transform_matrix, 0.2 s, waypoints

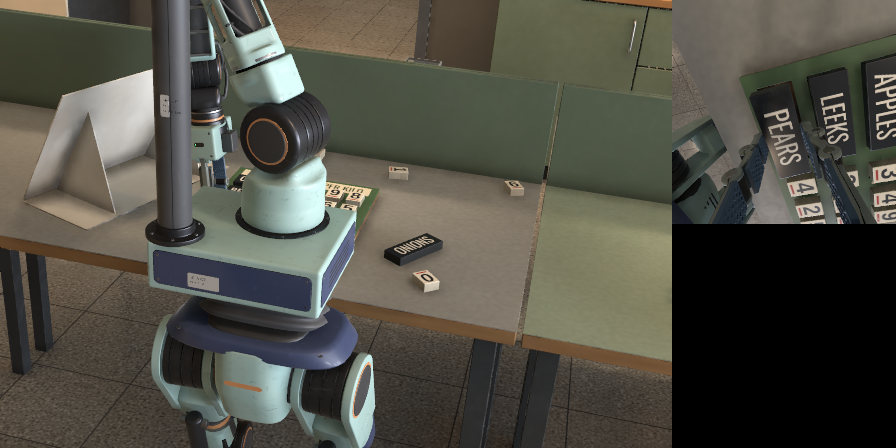R 243 194 64, -7 -14 -99, 100 1 -7, 43. Base. Camera -1236 -390 850, 87 21 -45, 26 -96 6
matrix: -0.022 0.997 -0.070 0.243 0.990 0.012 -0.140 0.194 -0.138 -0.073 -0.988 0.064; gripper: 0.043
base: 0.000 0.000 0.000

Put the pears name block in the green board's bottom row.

matrix: -0.024 0.997 -0.070 0.243 0.990 0.014 -0.140 0.192 -0.139 -0.072 -0.988 0.046; gripper: 0.033
